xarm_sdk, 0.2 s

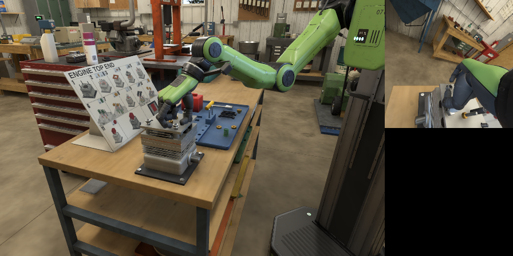R 719 -52 975, 6 1 -100, 97 25 6, 13, tips 17 27 106, 17 67 108, 6 43 73, -10 40 65. Base. Camera 900 505 1240, -35 -84 -42, -92 38 -1
arm.set_servo_cartesian([718.8, -52.1, 974.8, 176.5, 0.4, 104.4])
arm.set_gripper_position(111)
arm.move_thumb(17.1, 27.4, 106.3)
arm.move_index(17.5, 66.8, 107.6)
arm.move_middle(6.1, 43.0, 73.3)
arm.move_ring(-9.9, 40.2, 64.7)
base.move(0.0, 0.0, 0.0)

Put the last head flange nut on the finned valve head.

arm.set_servo_cartesian([718.9, -52.3, 985.7, 176.5, 0.4, 104.3])
arm.set_gripper_position(110)
arm.move_thumb(17.0, 27.6, 106.6)
arm.move_index(17.1, 66.7, 108.4)
arm.move_middle(6.1, 43.2, 73.6)
arm.move_ring(-9.9, 40.3, 65.4)
